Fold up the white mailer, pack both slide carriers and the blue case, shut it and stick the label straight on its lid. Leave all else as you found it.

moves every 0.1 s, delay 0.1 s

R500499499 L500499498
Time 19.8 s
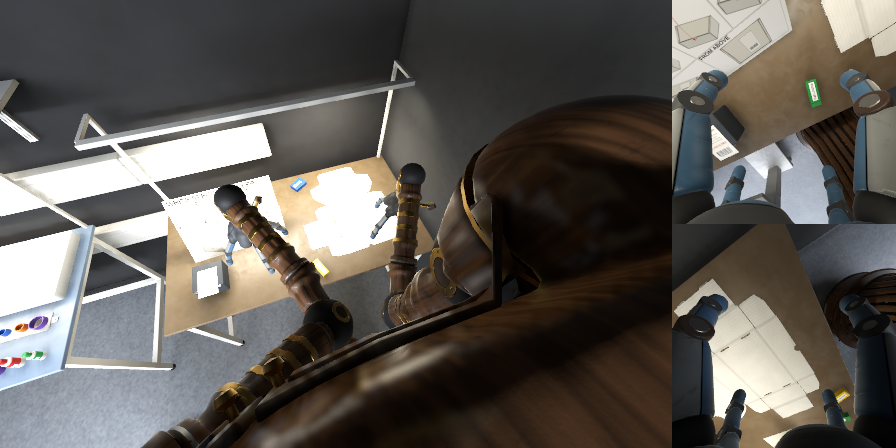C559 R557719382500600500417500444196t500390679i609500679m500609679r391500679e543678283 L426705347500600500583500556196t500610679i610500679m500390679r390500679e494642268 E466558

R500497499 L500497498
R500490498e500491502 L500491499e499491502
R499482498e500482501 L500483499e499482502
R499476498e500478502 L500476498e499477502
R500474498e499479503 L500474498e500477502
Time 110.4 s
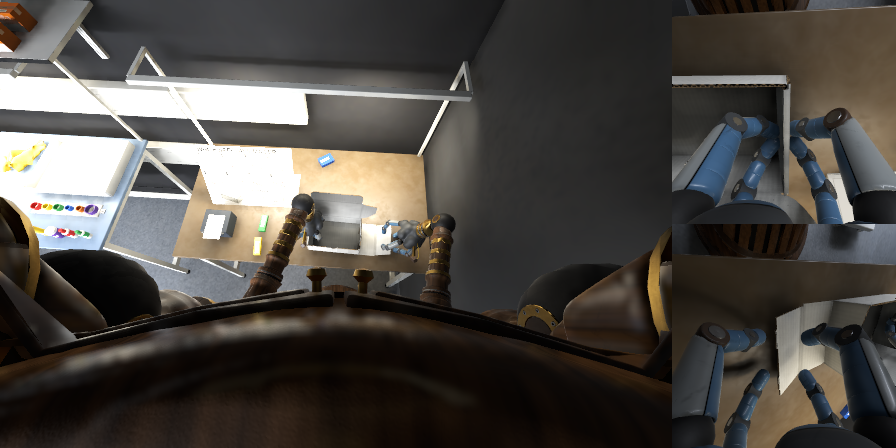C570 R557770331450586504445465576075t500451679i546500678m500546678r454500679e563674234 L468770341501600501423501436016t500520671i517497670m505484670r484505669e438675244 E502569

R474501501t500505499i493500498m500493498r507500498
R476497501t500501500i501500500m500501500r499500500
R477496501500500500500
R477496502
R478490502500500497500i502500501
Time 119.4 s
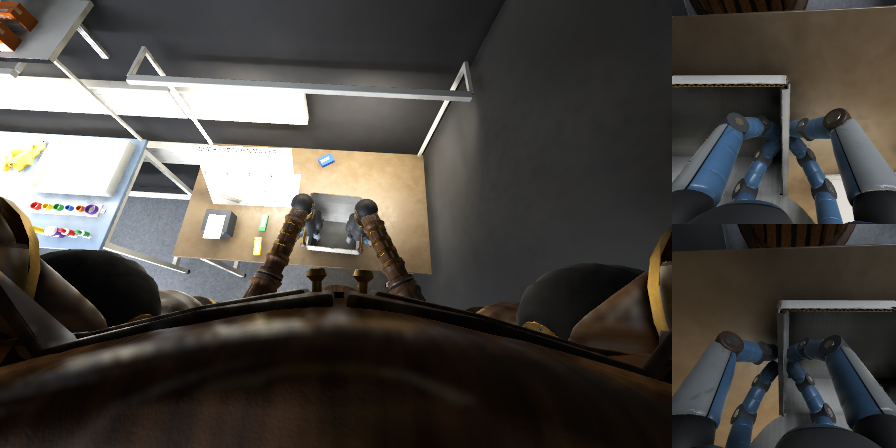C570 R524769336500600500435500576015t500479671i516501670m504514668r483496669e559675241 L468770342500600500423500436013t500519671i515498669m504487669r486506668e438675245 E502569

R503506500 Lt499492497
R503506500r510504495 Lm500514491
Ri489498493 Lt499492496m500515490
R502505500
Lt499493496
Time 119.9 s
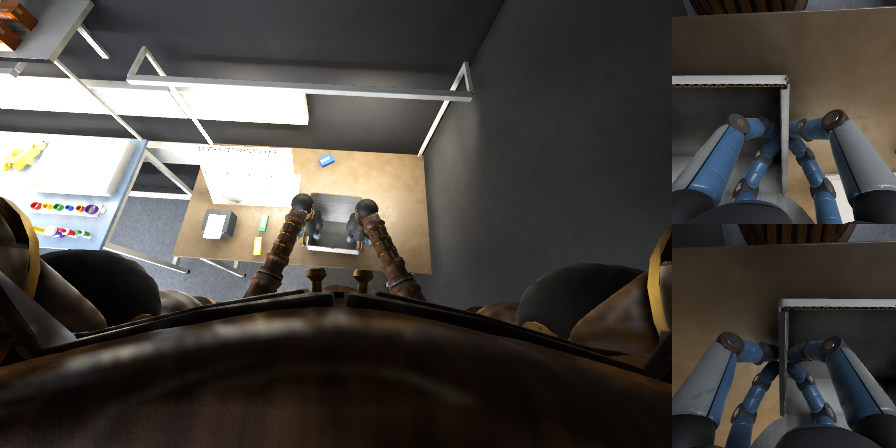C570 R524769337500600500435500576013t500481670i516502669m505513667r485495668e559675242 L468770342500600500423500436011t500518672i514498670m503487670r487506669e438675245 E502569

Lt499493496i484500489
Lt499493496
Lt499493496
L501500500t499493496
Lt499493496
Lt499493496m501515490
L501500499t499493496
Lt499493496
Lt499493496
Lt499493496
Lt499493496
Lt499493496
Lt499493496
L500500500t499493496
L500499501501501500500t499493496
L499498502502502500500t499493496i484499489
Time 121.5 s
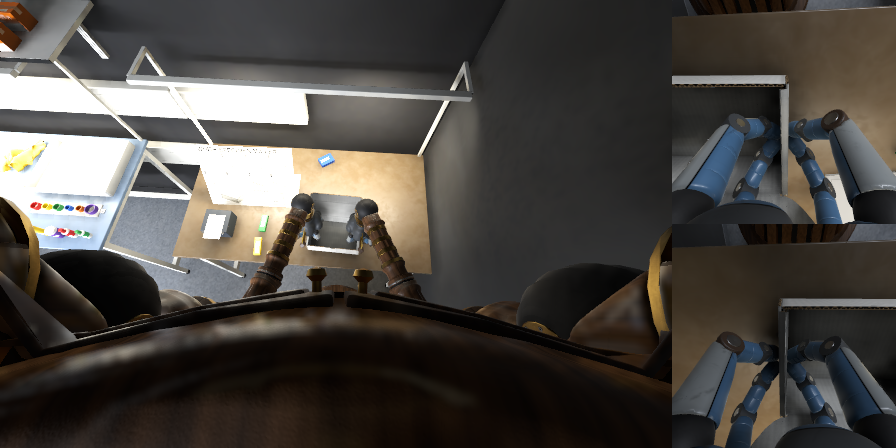C570 R524769337500600500435500576013t500481670i516502669m504513667r485495668e559675242 L468770342500600501423501437011t500518672i514498670m504487670r488505669e438675245 E502569

L497497504503502500500t499493496m501515490
L496496505504502500500t499493497
L496495504507502499500t499494497m501516489
L496494503510503499500t499496498i485500490m501515490r508498495
Rr508505496 L495495501512503500500t499500500i490500494m501509494r503498499
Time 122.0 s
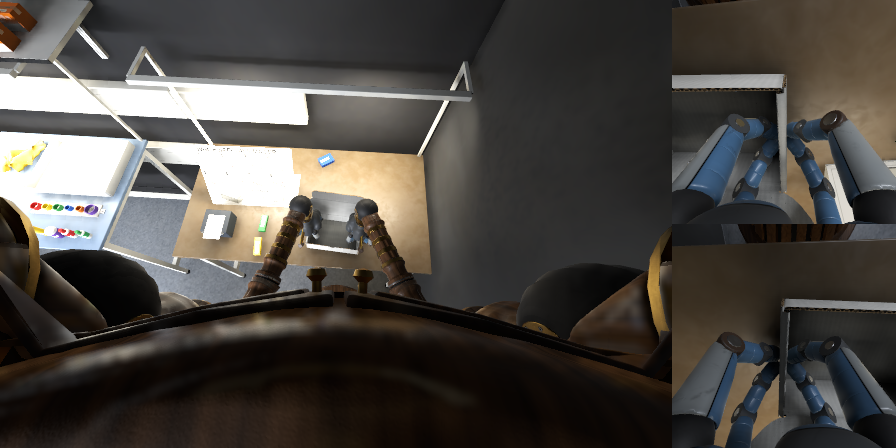C570 R524769337500600500435500576012t500482670i516502669m504513667r486496668e559675241 L467768344501599510420507441010t500516671i515497671m504486670r488505669e436675239 E502569

Rm496493497 L495494501513503500500t499502502i494500497m501505497r499498501
Rt500502499 L494494501514503500500t500501500i497500498m500503498r500499500
Rm497493496 L494494501515503500500t500499499i499501499m499501499r501500499
Rr507504496 L494493501515503500500t500500499i499501499m499501499r500501499
L495493501514503499500t500499499i497502498m498503498
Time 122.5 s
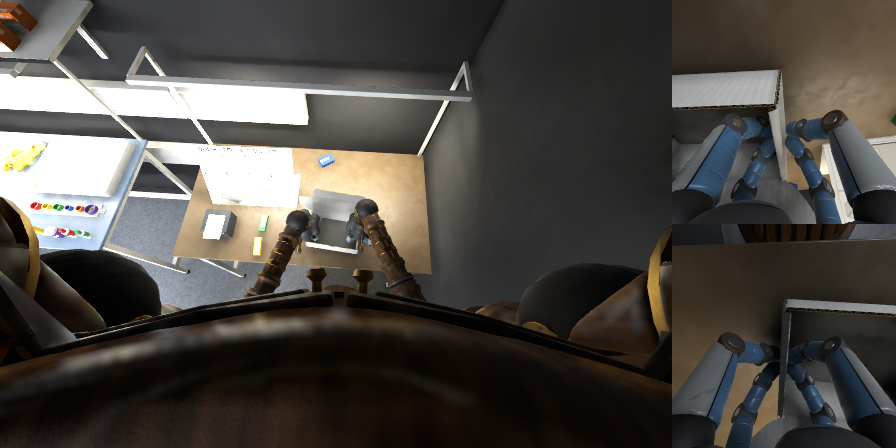C570 R524769337500600501435499576011t500482670i515502669m504513667r486496668e559675242 L466765345503594534416521449015t500517672i519494673m507482672r488504670e431673226 E502569

L495494501512502499500t500501500i497503498m498503498r499501500
L494494501511500499500t500502500i497504498m497503498r498500500
L493494500510498498500t500511502i506505500m495493500r488499503
Rm498493496 L493494500510498498500t500508504i505506502m495493502r489498505
L493494500509498498500t500513505i513506503m494485503r483498506
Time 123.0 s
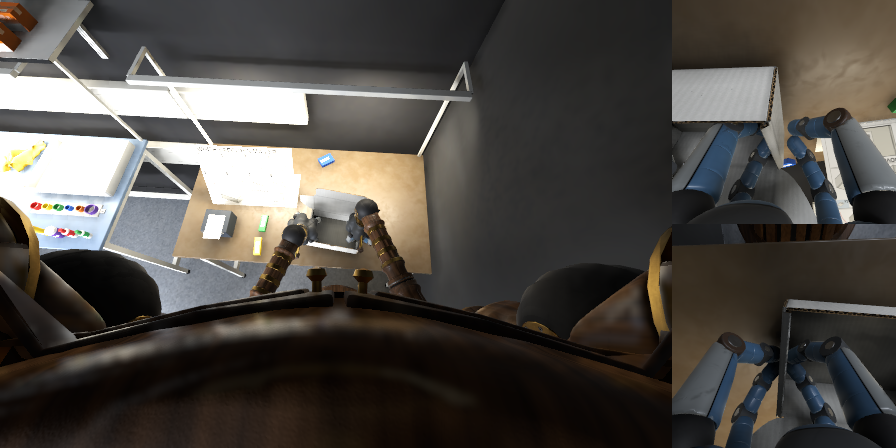C570 R524769337500600501435499576011t500482670i516503669m504513667r486496668e559675242 L465762346505586551417532454031t500525673i528493675m507475674r479503672e428671217 E502569

L495494500509498498500t500509504i511507503m493485504r487498505
L495494499509498499500t500513503i516508502m492480504r484498504
L496494499509498498500t500512502i515509501m492481503r486498503
L496497498506495495500i511509500m497491501
L495500498502491493500m501501500
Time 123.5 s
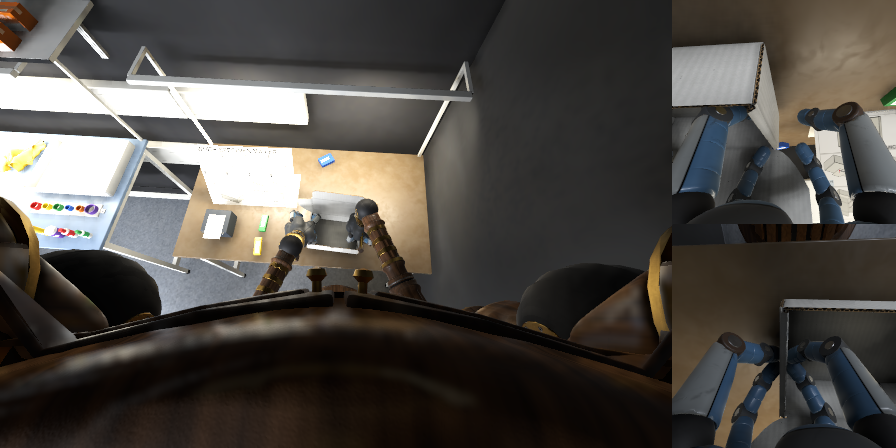C570 R524770337500600500435500576011t500482670i515502669m504513667r486496667e559675242 L463760347506578563422543455074t500543679i553502680m497450679r458500678e427669210 E502569

Rm498492496 L494501498500488491500i499504499m503506499
Ri489499494 L494502497498487490500i495502499m502505500
Rr506504497 L496501497498491493500i492501499
Li490501499
Li489500499
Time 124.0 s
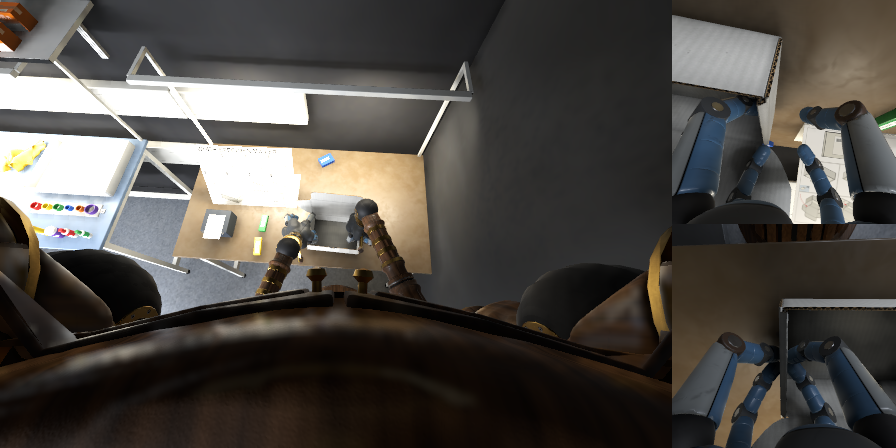C570 R524770337500600500435500576011t500482670i515502669m504513667r486496667e559675242 L461761346506578562437551442069t500544679i553503680m500456679r456500678e430668209 E502569

Rm498492495 L499499500500500500500i488499498
L499499500i487499498
Li487499497
L500501501500501501500i486499497
L500502503500502502500m501501499
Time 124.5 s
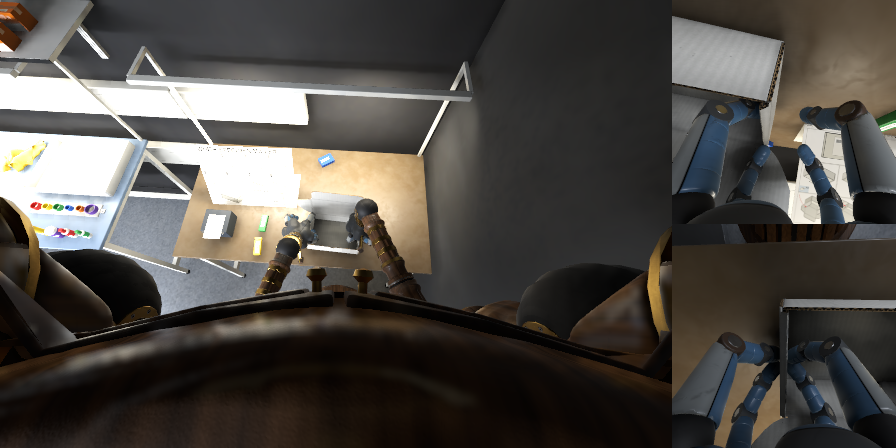C570 R524770337500600500435500576011t500482669i515502669m504513667r486496667e559675242 L461761346506578562437551442070t500544679i549501680m499455679r456500678e430668209 E502569

L500504504499502502500i486499496
Rm496494497 L499506502497501502500m501502499
Ri489499493 L499507501497500501500i487500496
Rt500501500r506503497 L498508500497500501500m502503500
Rm496493496 L497511501496500501500
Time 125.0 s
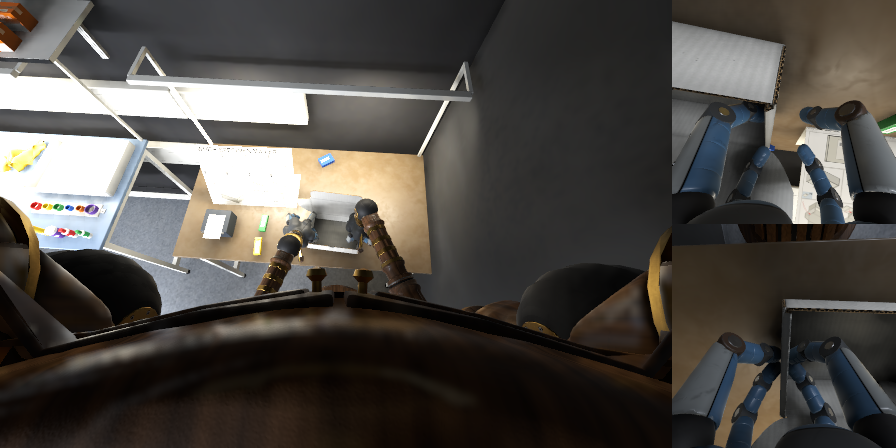C570 R524770338500600501435499576011t500483669i515503669m504513667r486496668e559675243 L462763347507580560435549442072t500544679i543500679m498453678r456500678e430669212 E502569

L497513501495499502500i491500497m504505501
L497513501495499502500
Li494500498m505509501
Li496500498m505510501
Rm497492496 Lm505512500
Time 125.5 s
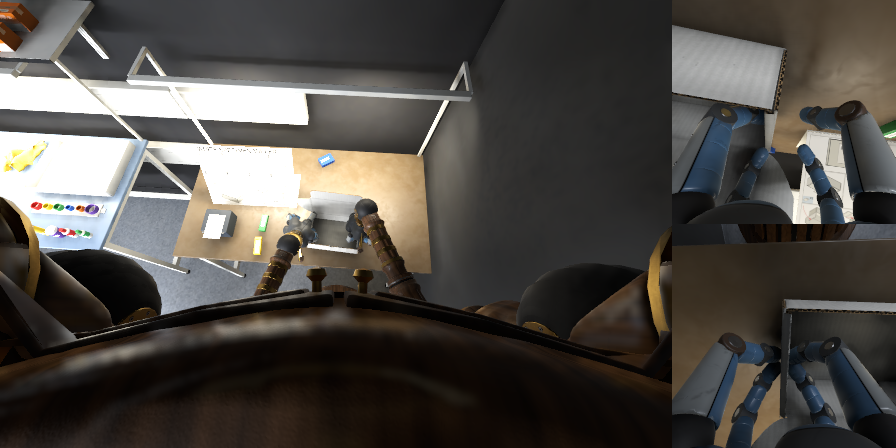C570 R524770338500600501435499576011t500483670i515503669m504513667r486496668e559675243 L462764348508580559436550442076t500544679i540500678m499449679r456500678e430670213 E502569

Li497501499m505514500
L496501501498497500500i498501499m505515499
L495490501502494497500i499501500m504516498
L498484502498497499500m501516496
L501482501491503503500i497500499m499512496
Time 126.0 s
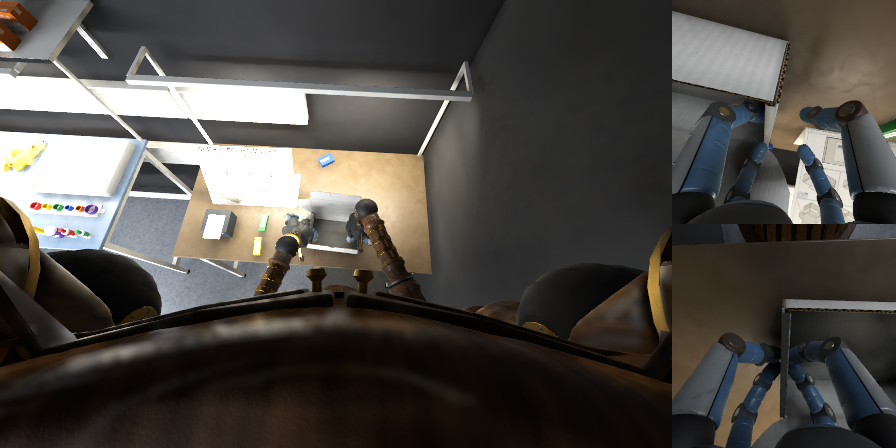C570 R524769337500600500435500576011t500483670i515502669m504513667r486496668e559675242 L461761347508580560440552439064t500544679i544500679m505461679r456500678e430669211 E502569

Ri490499494m496494497 L504482502487507506500m498505498
Ri490498494 L505483501485508507500t500501500i496501498m497500499r499500500
L507484500484508507500m496492501
L509485499484508507500i497502499m497490501r499500500
L518489496483507506500t500502500i502501500m499490501r498500500
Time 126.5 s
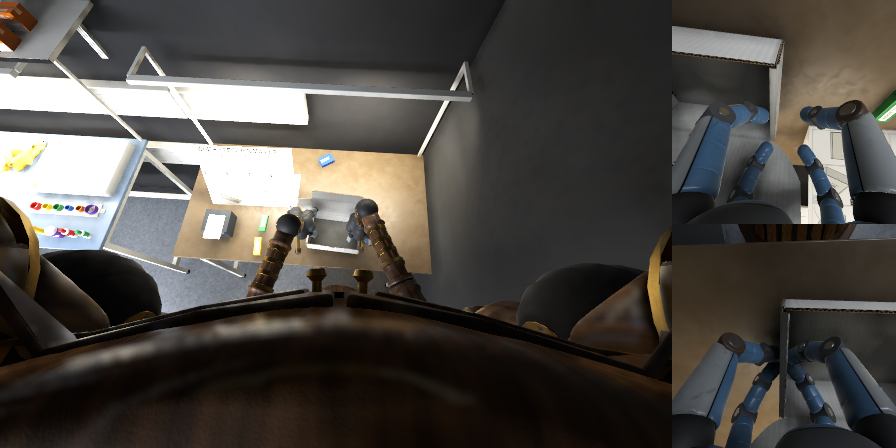C570 R525770337500600500435500576011t500482670i515502669m503513667r486496668e559675242 L464753347505593537427528438066t500545679i541501677m500460678r456500679e431672222 E502569

L529495493482505504500i504500501m500494501
Rm497494496 L537500489482504504500t500503500i507499501m500495501r496500500
L541503487482503504500i505499501r498500500
L537514489484502503500t500503500i505499501m500496500r497500500
L528527493488501501500
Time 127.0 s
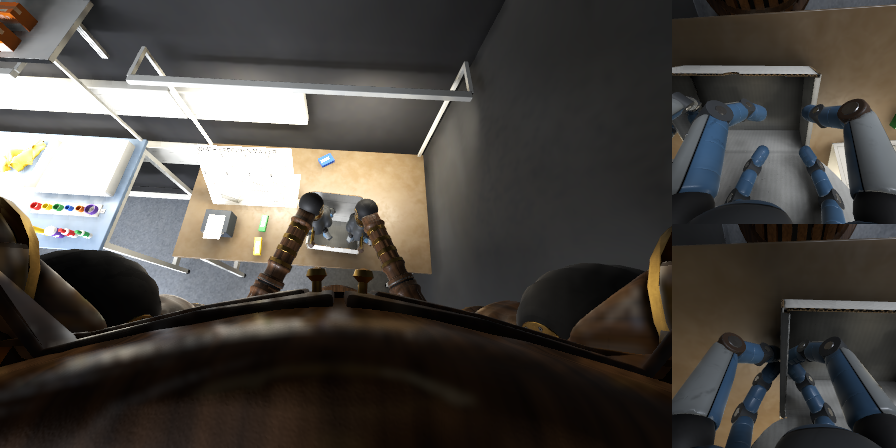C570 R524770337500600500435500576011t500482670i515502669m503513667r486496668e559675241 L482755341500600506422504437077t500549679i548500679m500452679r452500679e438675242 E502569

L516538497493501500500i502500500
L507543500
L502536501
L500524500
L500515500
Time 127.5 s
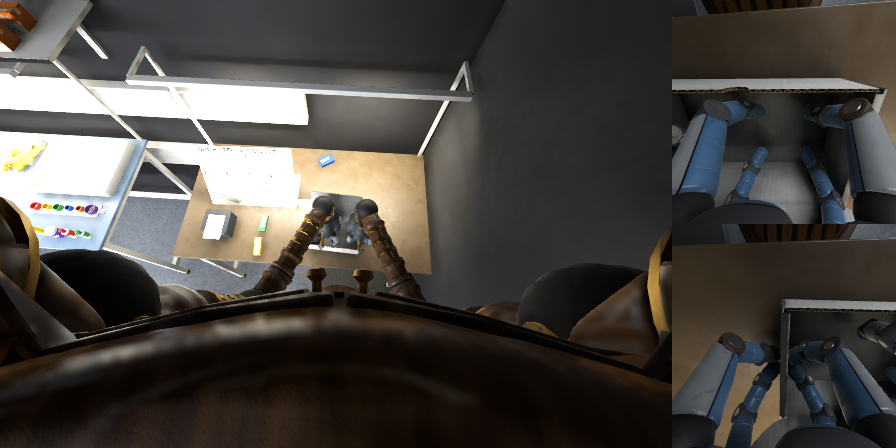C570 R524770337500600500435500576011t500482670i515502669m503513667r486496668e559675241 L486775340500600500422500438081t500550679i550500679m500450679r451500679e442675251 E502569

L500512499
L499513498
Rm497493496 Lt500497500i496499500m500504500r504499500
R502501500501500500500 Lt500492498i489499498m500510498r510499498
R502500502502500500500 Lt500487497i483499496m500517496r517499496
